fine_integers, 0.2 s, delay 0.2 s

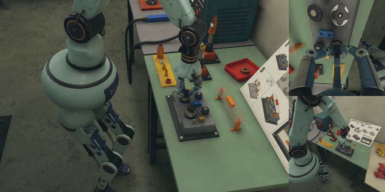R 399 -63 92, 0 0 -100, -100 -3 0, 22, tips 0 -18 145, 18 8 146, -17 11 146. Base. Camera 505 -887 828, -23 70 -68, 95 31 0
39933,-6298,9226,22526,-21878,13,2226,0,-1779,14496,1769,795,14561,-1696,1099,14613,0,0,0

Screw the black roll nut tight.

40022,-6156,9250,23385,-20961,24,3084,0,-2262,14509,2098,1008,14571,-2170,1382,14648,2,-3,-1
